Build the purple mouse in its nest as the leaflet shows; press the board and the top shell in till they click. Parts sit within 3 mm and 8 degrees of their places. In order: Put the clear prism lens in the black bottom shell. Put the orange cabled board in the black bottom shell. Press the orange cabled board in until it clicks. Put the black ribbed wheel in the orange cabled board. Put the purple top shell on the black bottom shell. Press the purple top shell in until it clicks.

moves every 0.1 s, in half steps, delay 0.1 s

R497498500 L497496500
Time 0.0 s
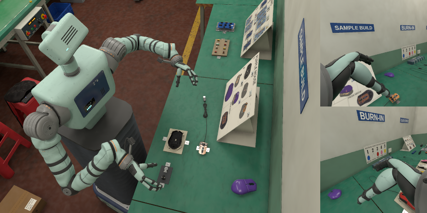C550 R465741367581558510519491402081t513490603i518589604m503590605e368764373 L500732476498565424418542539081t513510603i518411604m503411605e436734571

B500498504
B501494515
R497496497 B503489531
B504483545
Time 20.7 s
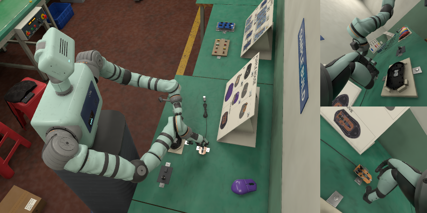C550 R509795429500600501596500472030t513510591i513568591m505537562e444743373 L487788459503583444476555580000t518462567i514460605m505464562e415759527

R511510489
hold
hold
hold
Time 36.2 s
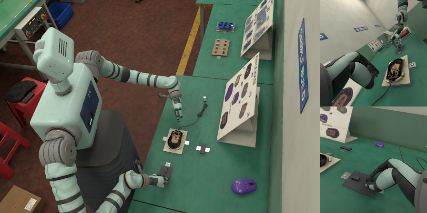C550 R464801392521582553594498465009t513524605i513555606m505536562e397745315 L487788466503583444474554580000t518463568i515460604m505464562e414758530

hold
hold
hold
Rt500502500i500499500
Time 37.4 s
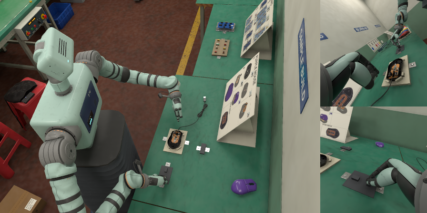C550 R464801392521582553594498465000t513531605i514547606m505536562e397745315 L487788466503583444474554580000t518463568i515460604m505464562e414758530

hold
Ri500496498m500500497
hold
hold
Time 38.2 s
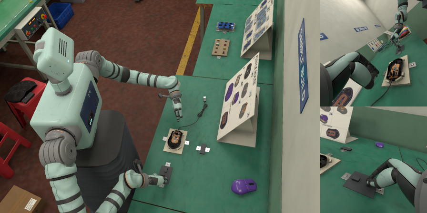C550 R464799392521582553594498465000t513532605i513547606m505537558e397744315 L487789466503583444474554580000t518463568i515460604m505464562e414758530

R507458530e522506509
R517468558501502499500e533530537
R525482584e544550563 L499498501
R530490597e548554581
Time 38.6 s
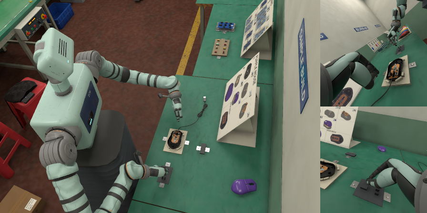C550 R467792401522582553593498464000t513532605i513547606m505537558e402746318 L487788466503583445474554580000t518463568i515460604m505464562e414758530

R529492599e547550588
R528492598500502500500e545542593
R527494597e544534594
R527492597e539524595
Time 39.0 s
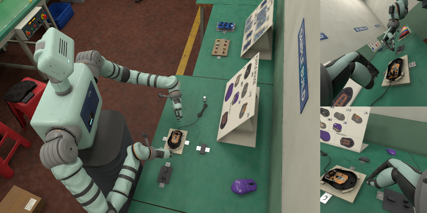C550 R474792423522582553593498463000t513532605i513547606m505537558e412757337 L487789466503583444474554580000t518463568i515460604m505464562e414758530

R528492595e538516597
R527494591499502499500e535508591
R525496584e533502585
R520500567e523496567
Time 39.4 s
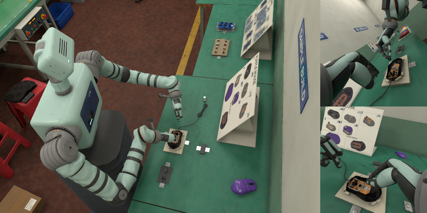C550 R480791444523582552593497463000t513532605i513547606m505537558e420761358 L487789467503583444474554580000t518463568i515460604m505464562e414758530

R512508547e515496544
R505514523
R500518506
R499510499
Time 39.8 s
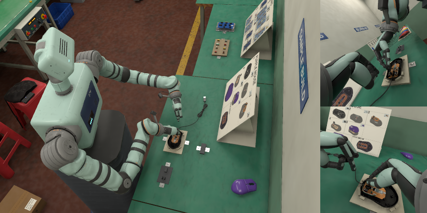C550 R483794453523582552593497463000t513532605i513547606m505537558e424761369 L487789467503583444474554580000t518463568i515460604m505464562e414758530

hold
R499498499
hold
hold
R497504497501498499500
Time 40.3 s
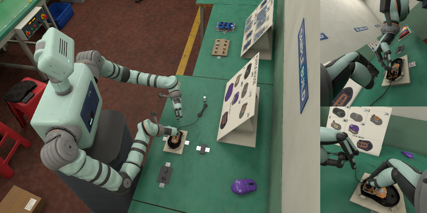C550 R483795454523582552593497463000t513532605i513547606m505537558e423761370 L487789467503583444474554580000t518463568i515460604m505464562e414758530

R497510497
R497512497500498500500
R499512499
R499508499
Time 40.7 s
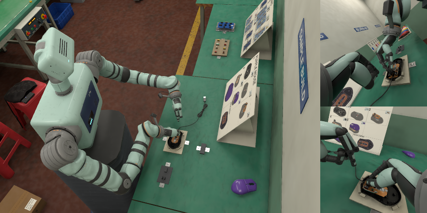C550 R483798453523582553593497464000t513532605i513547606m505537558e423761369 L487789467503583444474554580000t518463568i515460604m505464562e414758530

R497504500
R497502497
hold
R499498499
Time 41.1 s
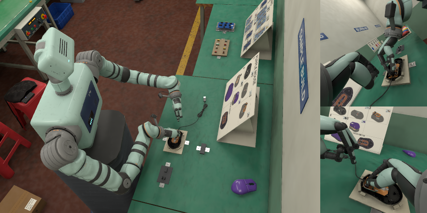C550 R483799453523582553593497464000t513532605i513547606m505537558e423761369 L487789467503583444474554580000t518463568i515460604m505464562e414758530

hold
Rt500503499i501496499
Rt500501500i500499500
Rt500499500i500501500
Ri500502500
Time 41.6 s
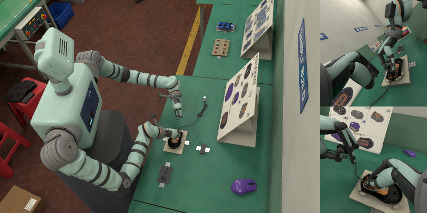C550 R483799453523582553593497464000t513531605i514547606m505536558e423761369 L487789467503583444474554580000t518463568i515460604m505464562e414758530

Rt500498500i500503500
Rt500497500
Rt500493500i499505500m500500501
Rm500500502
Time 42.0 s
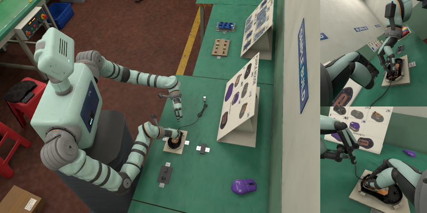C550 R483799453523582553593497464002t513529605i514550606m505536558e423761369 L487789467503583444474554580000t518463568i515460604m505464562e414758530

Rt500496500
Rt500499500m500500502
Rm500500502
Rt500501500
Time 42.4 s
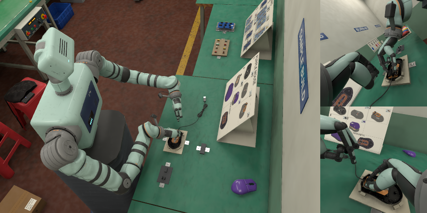C550 R483799453523582553593497464009t513524605i513554606m505536560e423761370 L487789467503583444474554580000t518463568i515460604m505464562e414758530

Rm500500502
Rm500500501
hold
hold
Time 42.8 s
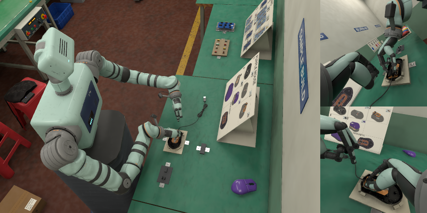C550 R483799453523582553593497464008t513525605i513554606m505536562e423761370 L487789467503583444474554580000t518463568i515460604m505464562e414758530

hold
R497496497
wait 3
R497478497t500496500i500504500 L499486499
R502458493t500490500i500509500e510492490 L497474497
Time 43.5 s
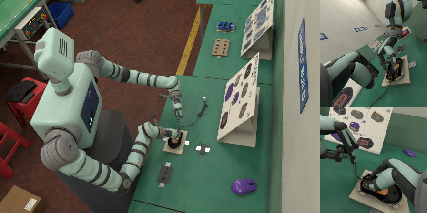C550 R483799453523582553593497464008t513525605i513554606m505536562e423761369 L487788467503583444474554580000t518463568i515460604m505464562e414758530

R522452473500504500500t500485500i500514500 L497466497
R542456451500512503500t500482500i500517500 L499462499501502499500
R558472433497522506500t500482499i500518499 L499462499
R565490423496530504500t500481499i500518499e511490492 L499468499
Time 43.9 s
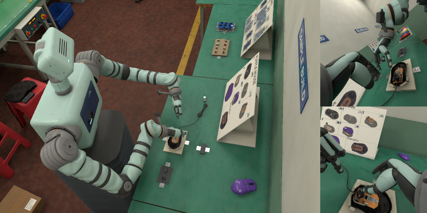C550 R490790446525582551591499458033t513509605i513571606m505536562e425759366 L487781466503583445475554580000t518463568i515460604m505464562e414756533

R568498421496534504500t500484498i500516498e516490496 L499482499
R568498421496536507500e517490503
R568498421496536507500t500495499e520488509
R568498421494536506500e524482510
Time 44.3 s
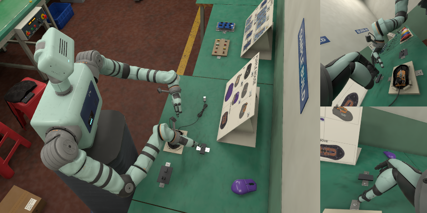C550 R505790429532585541577502437059t513491603i513588604m505536562e428757365 L487779466503583445475554580000t518463568i515460604m505464562e415755534

R568498421494536506500e529478513
R569498422494536506500e535474516
R569498422494536506500e539468520
R568498423494534506500e542460523
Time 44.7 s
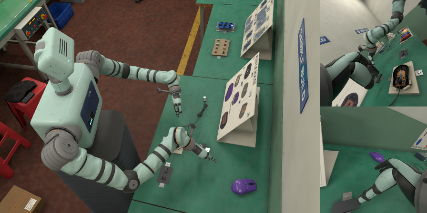C550 R521790411537588528558502418061t513489603i513589604m505536562e434753367 L487779466503583445475554580000t518463568i515460604m505464562e415755534

R558496433496530504500e542458523
R546496444497524503500
R536498457497520503500
R526496469499514501500
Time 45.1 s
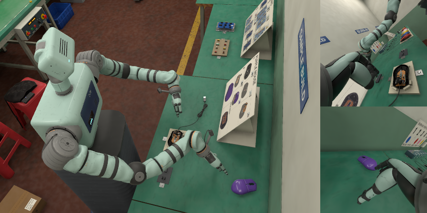C550 R534790397538591518539502408061t513489603i513589604m505536562e443744372 L487779466503583445475554580000t518463568i515460604m505464562e415755534

R512496483
R500496494499502499500
hold
hold
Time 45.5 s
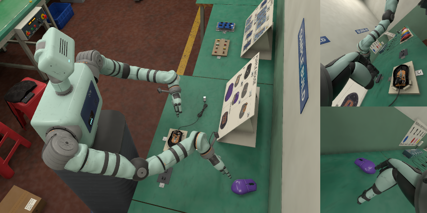C550 R537790394539591516535501406061t513489603i513589604m505536562e446741374 L487779466503583445475554580000t518463568i515460604m505464562e415755534

R497496497500500500500
hold
L497496497
L499494496
hold
L499496499
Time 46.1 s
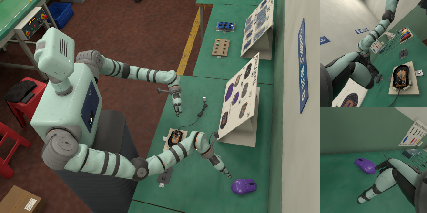C550 R537790394539591515535501406061t513489603i513589604m505536562e446741374 L487778466503583445475554580000t518463568i515460604m505464562e415755534

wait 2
R499496499
Le501508496
Re504512496 Le503514500
Re504522493 L497494497e504516507
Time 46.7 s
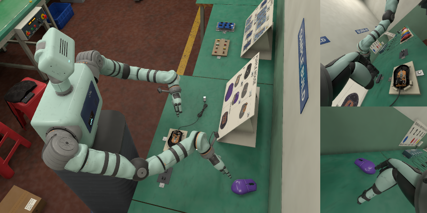C550 R537790394539591516535501406061t513489603i513589604m505536562e446741374 L488778466503583445475554580000t518463568i515460604m505464562e415755534

R499494499e504530493 Le507518510
Re504536493 Le508522514
R497494500e506540492 L499494499499500499500e510524516
Re507544493 L499494499e512526516
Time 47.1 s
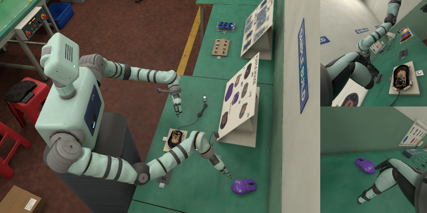C550 R537790394539591516535501406061t513489603i513589604m505536562e446747372 L487778466503583445475554580000t518463568i515460604m505464562e416759536

Re509546494 Le514526517
Re510546496 Le515528516
Re511546497 Le515526516
Re511546500 Le515526516
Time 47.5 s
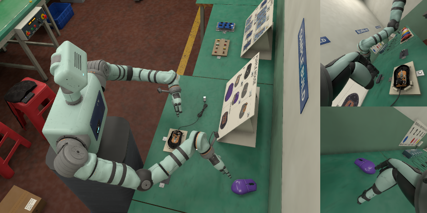C550 R537790394539591516535501406061t513489603i513589604m505536562e448758370 L488778466503583445475554580000t518463568i515460604m505464562e418765540

Re513546502 Le517526514
R499496499e513544504 Le517524514
Re511538506 Le517522512
R499498499e511532506 L497498497e514518509
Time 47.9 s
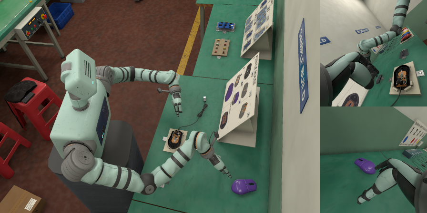C550 R537790394539591516535501406061t513489603i513589604m505536562e450769370 L488778466503583445475554580000t518463568i515460604m505464562e421770544

Re510524504 Le513514507
R496498499e508518503 L497498500e510512504
R496500499e506510503 L499500499e507508502
Le504504499
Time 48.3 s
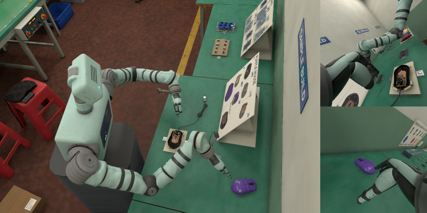C550 R537790394539591516535501406061t513489603i513589604m505536562e451775371 L488778466503583445475554580000t518463568i515460604m505464562e423773546

R499498499
L496498499
hold
L499498499
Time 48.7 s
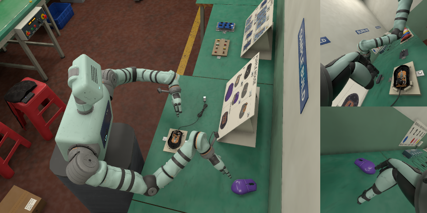C550 R537790394539591516535501406061t513489603i513589604m505536562e451776372 L487778466503583444475555580000t518463568i515460604m505464562e423774546

R500498497
R510498485500502500500
R523500469499506501500
R538502453499512504500
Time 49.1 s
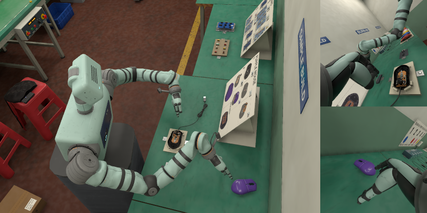C550 R539790392539591515534501406061t513489603i513589604m505536562e452775371 L487778466503583444475555580000t518463568i515460604m505464562e423774546

R549504441499518504500
R548506443499520504500
R542506448497518503500
R530506459499512501500
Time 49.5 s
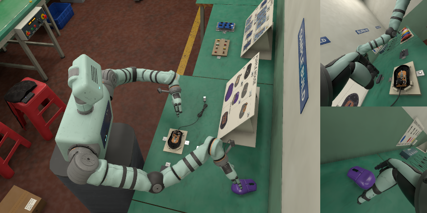C550 R549792381537593509521501402061t513489603i513589604m505536562e459766371 L488778466503583444475555580000t518463568i515460604m505464562e423774546

R520506472500508500500
R509504483
R502500493500502500500
hold
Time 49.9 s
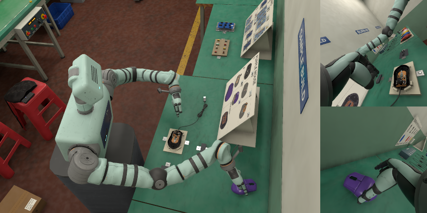C550 R554794376537593506516500401061t513489603i513589604m505536562e463759371 L487778466503583444475555580000t518463568i515460604m505464562e423774547

hold
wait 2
R494516500
R494532503499500499500
R494536503
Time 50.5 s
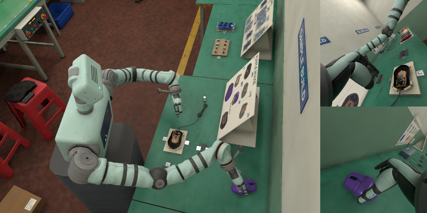C550 R554795376536593506516500401061t513489603i513589604m505536562e463759372 L487778466503583444475555580000t518463568i515460604m505464562e423774546

R494532500
R496524499
R496516499
R496508499
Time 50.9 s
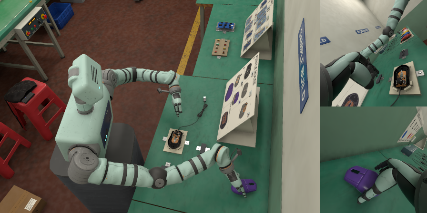C550 R553803376537593505515500401061t513489603i513589604m505536562e462760373 L487778466503583444475555580000t518463568i515460604m505464562e423774546

hold
hold
hold
Rt500505501i500495501
hold
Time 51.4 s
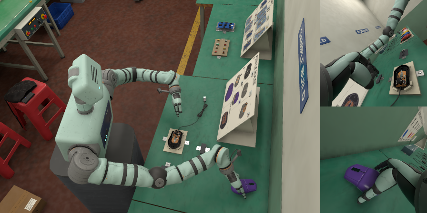C550 R553804376537593505516500401060t513490603i513589604m505536562e462761373 L487778466503583444475555580000t518463568i515460604m505464562e423774546

Rt500505501i500495501
Rt500506500i500498499
Rt500506500i500500499
Rt500505500i500501499
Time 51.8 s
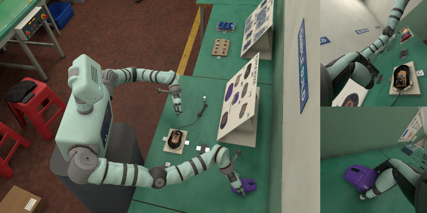C550 R553804376537593505516500401048t513497604i513579607m505536562e462761373 L487778466503583444475555580000t518463568i515460604m505464562e423774546

Rt500502500i500504499
Rt500506501i500499500m500500498
Rm500500497
Rt500507501i500496500
Rm500500497
Rm500500497
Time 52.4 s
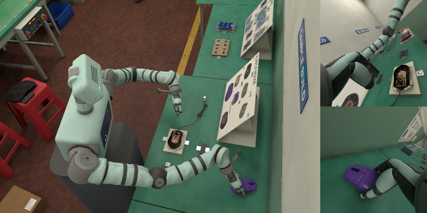C550 R553804376537593505516500401046t513499604i513578607m505536560e462761373 L487778466503583444475555580000t518463568i515460604m505464562e423774546

Ri500498500
R496490499m500500497
R496480499
R497466497
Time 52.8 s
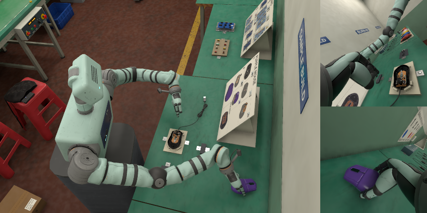C550 R553803376537593505516500401046t513499604i513578607m505537556e462761373 L488778466503583444475555580000t518463568i515460604m505464562e423774546

R499448499e507488490
R493432504501498499500e504490487
R481416512500496500500m500501499e500498494
R464424529500488500500e489518497
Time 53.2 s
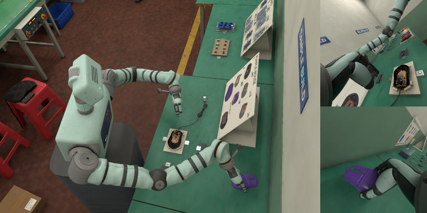C550 R553791377537593506517500401046t513499604i513578607m506537555e462760371 L488778466503583444475555580000t518463568i515460604m505464562e423774547

R443454550500476500500e473548498
R427478562499468501500e462562501
R423492567499464501500e457560505
R423498567500464503500e457552508
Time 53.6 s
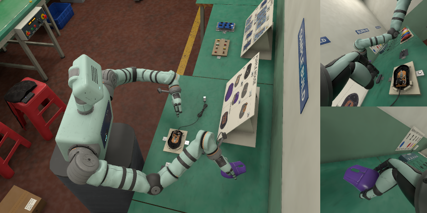C550 R540782389536593512535499406047t513499604i513578607m505538554e457769370 L487778466503583444475555580000t518463568i515460604m505464562e423774547

R421498568500464503500e459546509
R428498564499466501500
R440498553501472501500
R451500542501478501500
